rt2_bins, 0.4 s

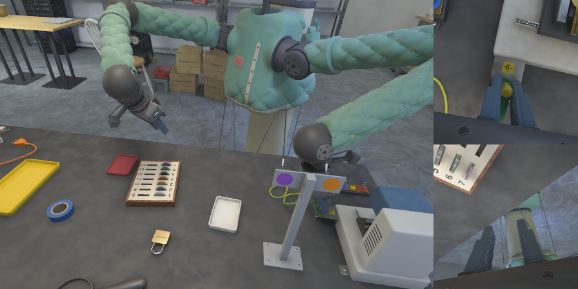R 725 163 137, -49 -7 -87, 15 -99 0, 31. L 533 649 55, -24 28 -93, 77 64 -1, 13. Camera 1054 769 560, -56 -59 -58, -74 67 4

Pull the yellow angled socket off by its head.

0 127 128 128 128 128 128 184 127 128 138 128 128 128 255
